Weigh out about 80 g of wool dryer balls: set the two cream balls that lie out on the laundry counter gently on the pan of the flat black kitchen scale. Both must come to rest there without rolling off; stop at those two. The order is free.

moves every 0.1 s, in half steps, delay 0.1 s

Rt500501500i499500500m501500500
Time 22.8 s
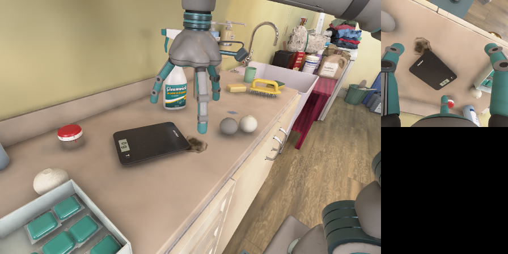C533 R504557363500600500429500430185t500394679i591553679m409553679e593510307

R510502508500502500500t500512500i490494500m510494500
R523508521500504500500
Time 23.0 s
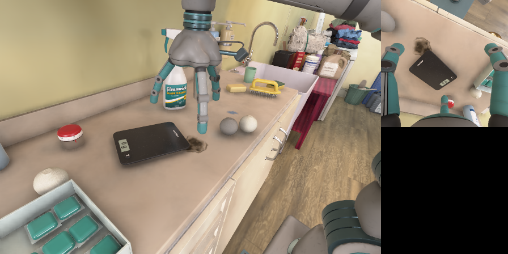C533 R505558363500600500428500430185t500395679i590552679m410552679e593510307

R539512534500508500500t500510499i491495499m509495499
R553518547500510500500t500507499i491495499m509495499
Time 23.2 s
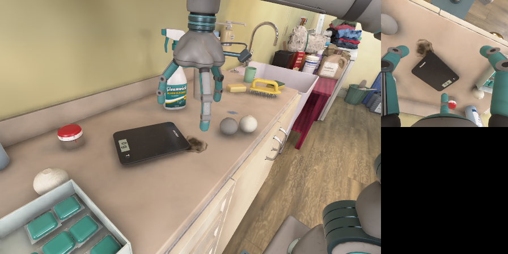C533 R508559366500600500427500432169t500406679i582547679m418547679e594510306

R562520557500510500500t500506500i490494500m510494500
R568524563500510500500t500506500i490494500m510494500
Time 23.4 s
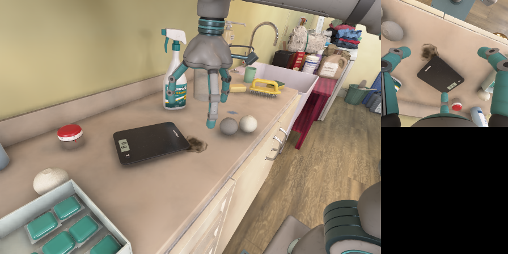C533 R514561371500600500424499435159t500410679i577544679m423544679e596510306

R572524565502512499500t500506500i489494500m511494500
R573524567502512499500t500507500i490494500m510494500
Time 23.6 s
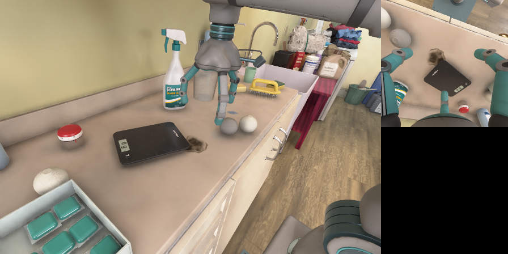C533 R522564378499600499422499438147t500414679i570541679m430541679e598510305

R572526565502512499500t500508500i490494500m510494500
R574528564502512499500t500508500i490494500m510494500
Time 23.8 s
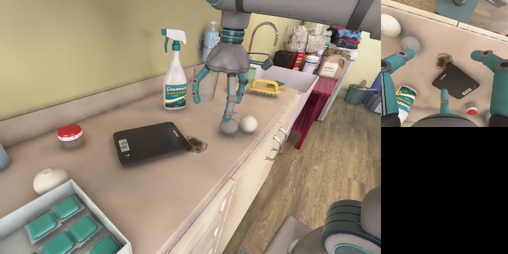C533 R528566384499600499420499440137t500417679i565538679m435538679e598510305

R574528564502510499500t500509500i491495500m509495500
R572528565502510499500t500509500i496497500m504497500
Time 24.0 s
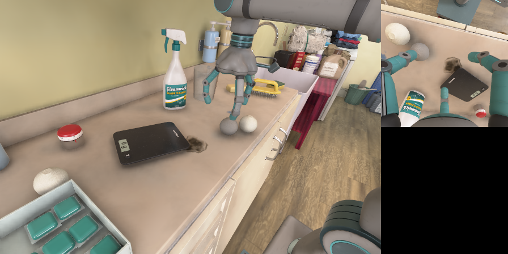C533 R538570393499600499417499445121t500423679i558534679m442534679e598510305

R570528566502512496500t500509500i497498500m503498500
R571530563502512496500t500509500
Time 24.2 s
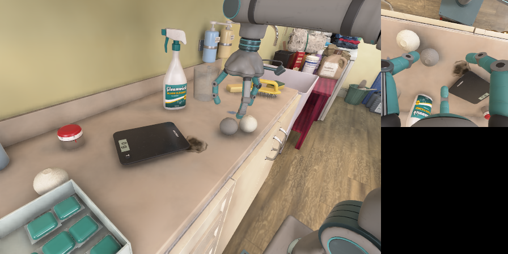C533 R546573400499600499414499448113t500429679i555532679m445532679e598510306

R567532561502510499500t500499500i497499500m503499500
R562534557502510499500t500507499i487493498m513493498
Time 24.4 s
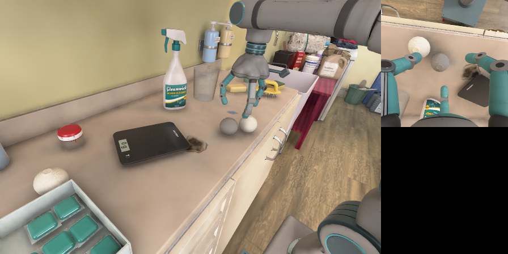C533 R552575405500600499413499451109t500433679i555531679m445531679e596510308

R551534548502510499500t500504500i499500500m501500500
R538534535502508499500t500510499i492495499m508495499
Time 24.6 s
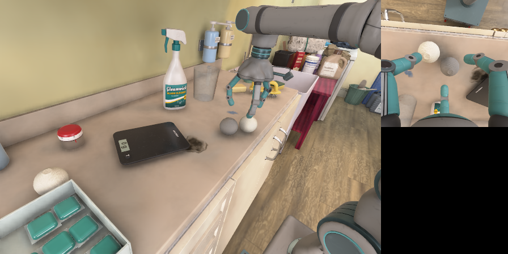C533 R560580413499600499410499455098t500436678i548528678m452528678e595511311

R523524521502506499500t500501501i506503501m494503501
R510510508
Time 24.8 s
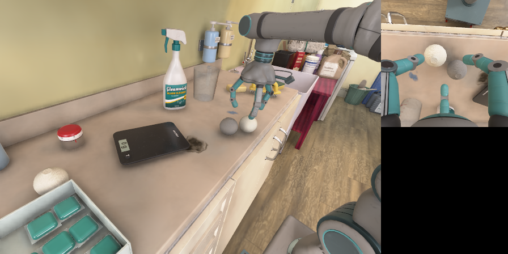C533 R564584416499600499409499458093t500441678i547527678m452527678e595511313

hold
Rt500499500i503502500m497502500
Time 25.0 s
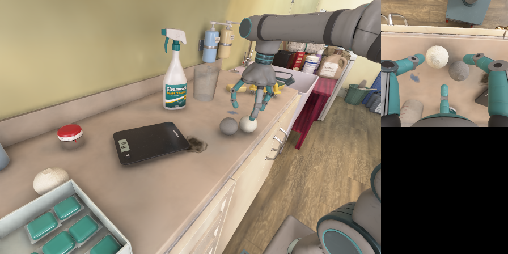C533 R565584416500600500409499459101t500439679i552530679m448530679e594511314

Rt500501500i499500500m501500500
R503508505t500504499i495497499m505497499
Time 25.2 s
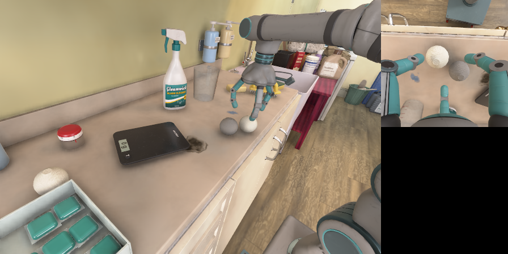C533 R565584416500600500409500459103t500438679i553530679m447530679e594511314

R512522511t500515497i481489496m519489496
R518542517t500507499i493496499m507496499
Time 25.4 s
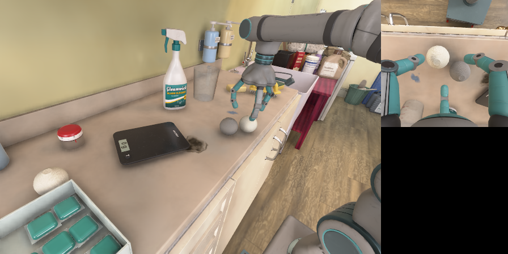C533 R565585417500600500409500459100t500440679i552530679m448530679e594511314

R518560517t500517497i481489495m519489495
R513564513t500495501i508505502m492505502
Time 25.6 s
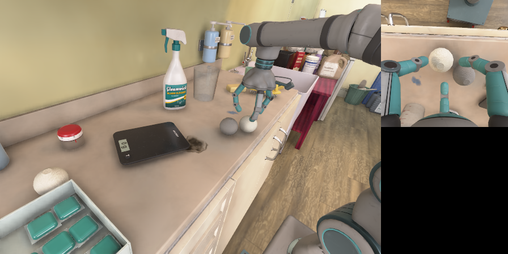C533 R567591419500600500409500459078t500449677i541524677m459524677e594511315

R506550506
R501534502t500490502
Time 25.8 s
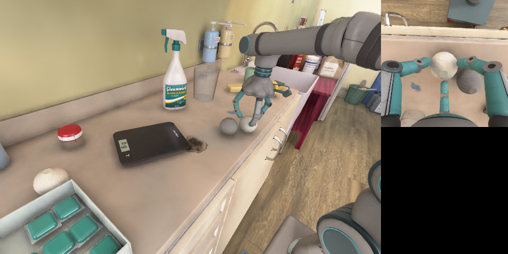C533 R569598420500600499409499459074t500451677i540523677m460523677e593512317

R500526500t500496501
R500514500
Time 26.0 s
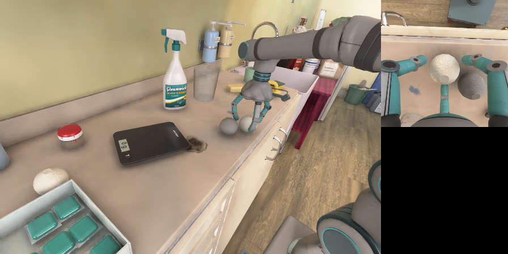C533 R569601420500600500409500459091t500445678i548528679m452528679e593512318

R500504500
hold
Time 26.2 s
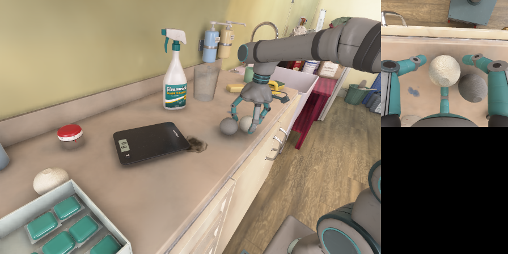C533 R569602420500600500409500459092t500444679i548528679m452528679e593512318

hold
Rt500507500i494496500m506496500
Rt500512500i490494500m510494500
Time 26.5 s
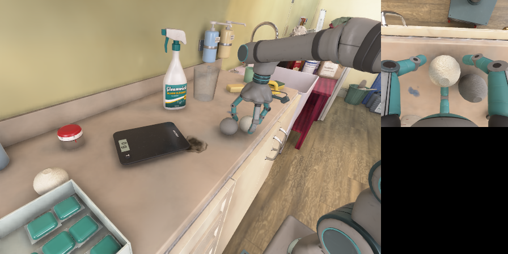C533 R569602420500600500409500459092t500444679i548528679m452528679e593512318

Rt500512500i490494500m510494500
Rt500512500i490494500m510494500
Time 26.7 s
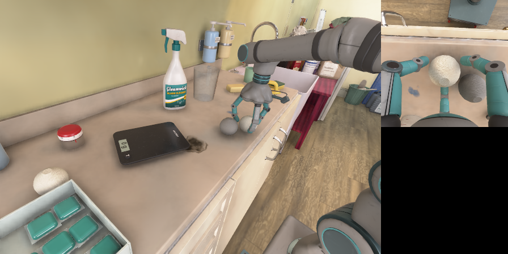C533 R569602420500600500409500459077t500452679i542524679m458524679e593512318

Rt500501500i499499500m501499500
Rt500503499i496498499m504497499
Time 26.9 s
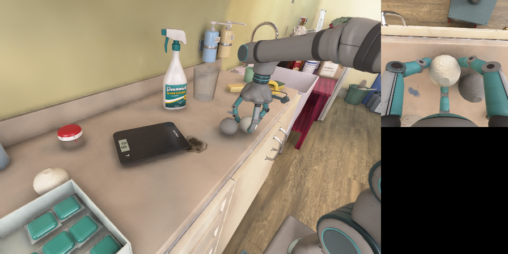C533 R569602420500600500409500459067t500458679i537522679m462522679e593512318

Rt500506498i492496497m508495497
Rt500508497i490495496m510494496
Ri492495497
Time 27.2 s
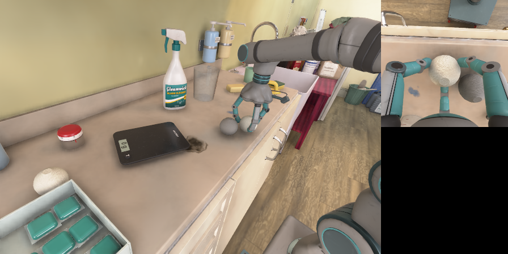C533 R569602420500600500409500459065t500458679i536521678m463521678e593512318

Rm509495497
hold
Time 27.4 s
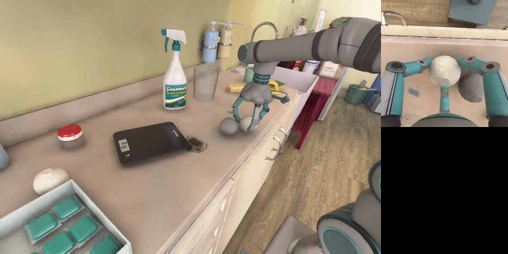C533 R569602420500600500409500459064t500458678i536521678m464521678e593512318

hold
R500488500
R500474500
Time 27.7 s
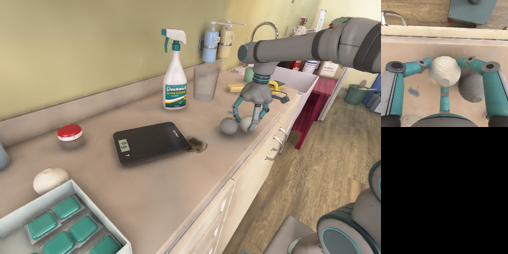C533 R569602420500600500409500459063t500459678i536521678m464521678e593512318

R497454499
R492436498
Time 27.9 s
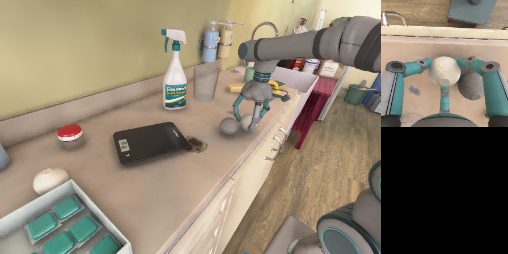C533 R569600420500600500409500459063t500459678i535520678m465521678e593512317

R475420495
R455416489
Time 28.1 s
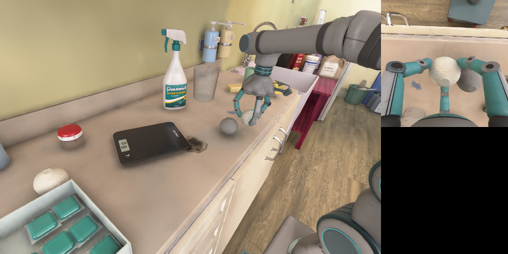C533 R568593420500600500409500459062t500459678i535520678m465521678e594512317

R430430484m506495498
R411452482
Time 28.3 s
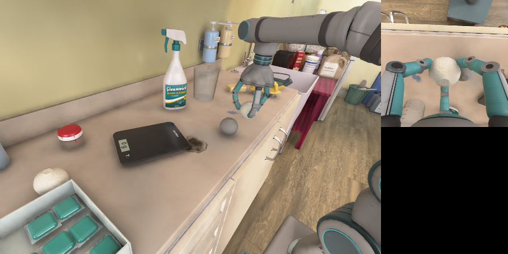C533 R563584419500600500409500459062t500459678i535520677m465521678e593511316

R400474480
R396488478
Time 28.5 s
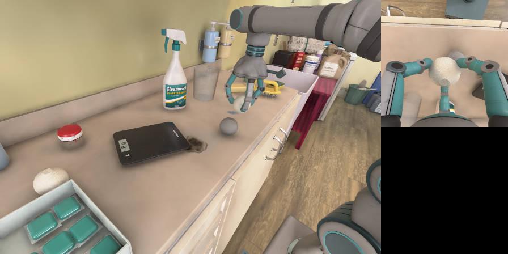C533 R556579418500600500409500459061t500459678i535520677m465520678e592512317

R396502478
R396506478
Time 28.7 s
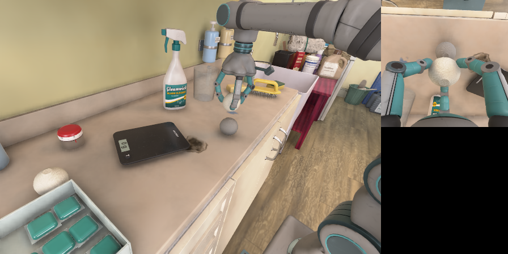C533 R542577415501600500409501459061t500459678i535520677m465520678e589512318

R395512479
R396516478
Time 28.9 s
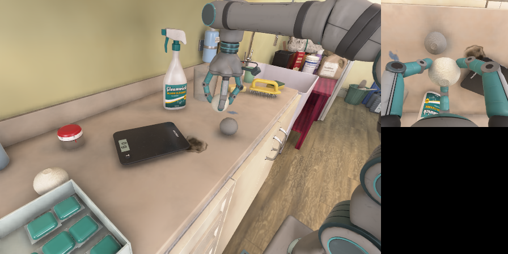C533 R531577412501600500409501459061t500459678i535520677m465520678e585513320

R396518478
R396520478
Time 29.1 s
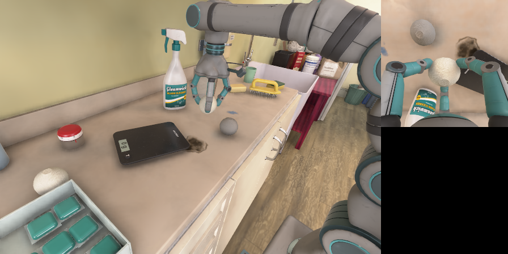C533 R519579410501600500409501459061t500459678i535520677m465519678e581514323

R397522480
R397524480
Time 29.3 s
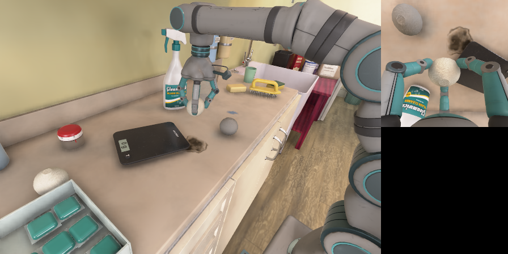C533 R508581407501600500409501459060t500460678i535520677m466519677e575516325

R399528478
R405536480
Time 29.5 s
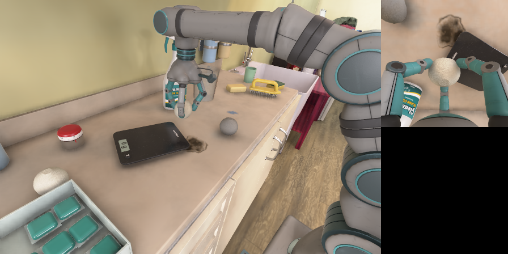C533 R496584405501600500409501459060t500460677i535520677m466519677e569518327

R425542485
R447546489t500505499i495495498m505496498
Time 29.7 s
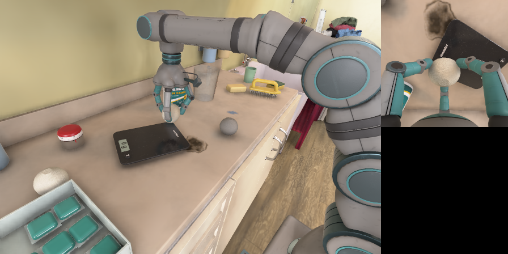C533 R486588403501600500409501459060t500460677i535520677m466519677e563522329

R472540494
R492534498
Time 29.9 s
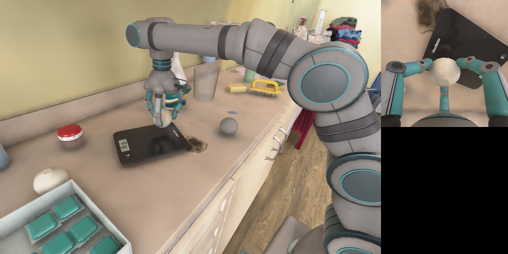C533 R479593401501600500409500459060t500460677i535520677m466519677e559524330

R500520500
R501512502
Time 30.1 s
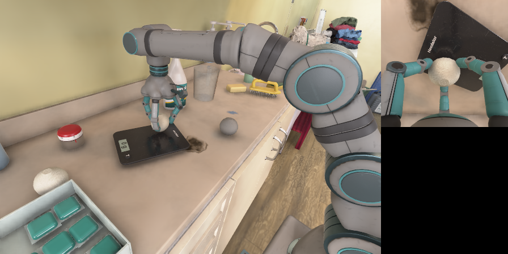C533 R478596401500600500409500459060t500460678i535519677m466519677e558524330

hold
R500502500
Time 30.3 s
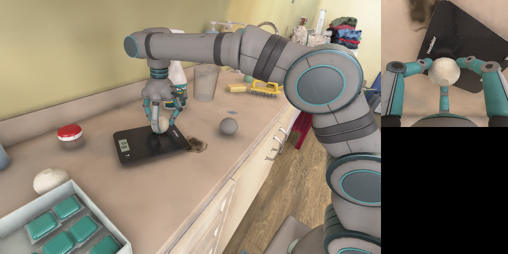C533 R478598401500600500409500459060t500460678i535519677m466519677e558524330

hold
hold
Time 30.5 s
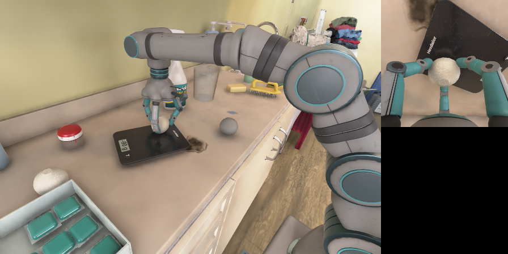C533 R478598401500600500409500459060t500460678i535519677m466519677e558524330

Rt500504499i496497499m504498499
Rt500501500i499499500m501499500
